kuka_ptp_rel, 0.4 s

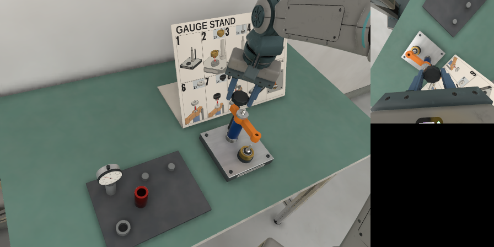R joints 51 15 11 104 -3 61 -147, 404 -302 1055, 1 0 -100, 95 32 0, 43. Torso joints 502. Base. Camera 280 222 1537, 28 -58 -77, -80 -58 15

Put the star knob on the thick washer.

PTP_REL {A1 2.57, A2 0.54, A3 -0.11, A4 1.87, A5 0.05, A6 -2.17, A7 -9.62}
GRIP(33.1)
